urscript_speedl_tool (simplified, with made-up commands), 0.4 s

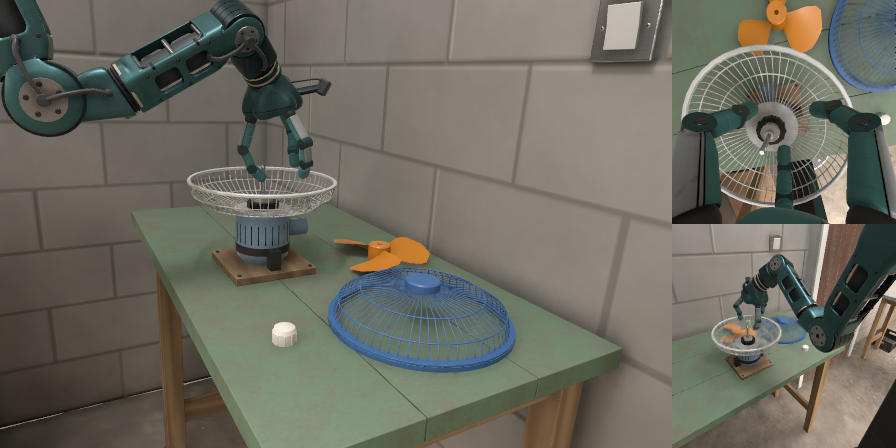R -80 145 844, 21 97 12, -24 17 -96, 69, tips 0 -43 153, 37 21 152, -37 22 152. Base. Camera 336, 1 28 96, 100 -5 0

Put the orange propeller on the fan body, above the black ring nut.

speedl(in_tool([0.186, 0.019, -0.018, -0.20, -0.13, 0.20]), a=5)
rq_move(135)
set_thumb([0.000, 0.000, 0.000])
set_index([0.000, 0.000, 0.000])
set_middle([0.000, 0.000, 0.000])
set_base([0.000, 0.000, 0.000])
